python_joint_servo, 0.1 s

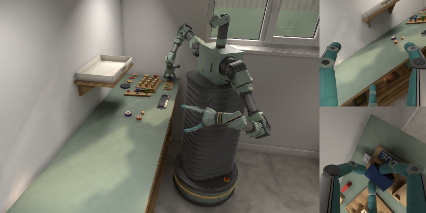R joints 26 109 -85 120 69 -66 -4, 100 -646 32, -21 -42 -88, 45 76 -47, 32, tips 0 -23 132, 22 12 131, -22 11 131. L joints -12 42 39 118 -93 78 -155, 407 357 240, 68 -71 -18, -71 -70 4, 142, tips 0 82 147, 71 -41 147, -71 -41 147. Torso joints 376. Base. Camera 919 1306 875, -30 -82 -48, -94 34 2
right.servo_j([0.455, 1.894, -1.476, 2.097, 1.200, -1.156, -0.063])
right.gripper.move(0.032)
right.move_thumb(0.000, -0.023, 0.132)
right.move_index(0.022, 0.012, 0.131)
right.move_middle(-0.022, 0.011, 0.131)
left.servo_j([-0.216, 0.735, 0.678, 2.067, -1.622, 1.367, -2.713])
left.gripper.move(0.142)
left.move_thumb(0.000, 0.082, 0.147)
left.move_index(0.071, -0.041, 0.147)
left.move_middle(-0.071, -0.041, 0.147)
torso.move(0.376)
base.move(0.000, 0.000, 0.000)

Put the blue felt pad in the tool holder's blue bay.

right.servo_j([0.461, 1.889, -1.504, 2.060, 1.191, -1.056, -0.121])
right.gripper.move(0.030)
right.move_thumb(0.000, -0.024, 0.132)
right.move_index(0.020, 0.012, 0.131)
right.move_middle(-0.020, 0.011, 0.131)
left.servo_j([-0.214, 0.735, 0.677, 2.066, -1.622, 1.366, -2.712])
